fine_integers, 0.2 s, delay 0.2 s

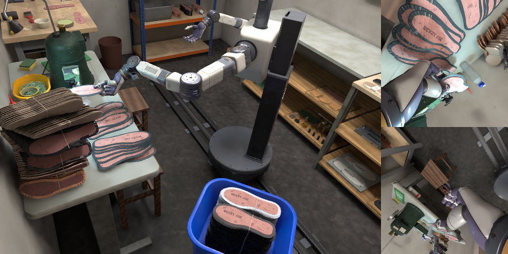R 555 -147 912, 51 86 2, 13 -6 -99, 47, tips 15 16 124, 21 78 125, 4 78 125, -12 78 122, -27 80 110. L 624 663 910, 69 72 9, 2 -14 99, 0, tips 15 -39 124, 21 -54 126, 4 -53 124, -12 -51 121, -28 -50 110. Base. Camera -250 1540 1706, 30 -70 -65, -90 -44 6
55503,-14658,91231,-15480,3076,-5286,4659,1507,1606,12420,2100,7781,12520,404,7750,12527,-1244,7826,12180,-2723,7999,10952,62449,66259,91045,7867,16788,19122,0,1520,-3856,12351,2122,-5372,12572,423,-5271,12399,-1213,-5079,12102,-2783,-5036,10951,0,0,0

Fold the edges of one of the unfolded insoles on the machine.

55497,-14663,91239,-15478,3075,-5287,4689,1526,1620,12421,2096,7791,12519,405,7756,12523,-1247,7786,12173,-2722,8003,10950,61286,64416,91046,7458,17212,19508,0,1520,-4961,12050,2004,-4558,12276,439,-5076,12260,-1198,-4987,12063,-2777,-5033,10952,6,-3,1
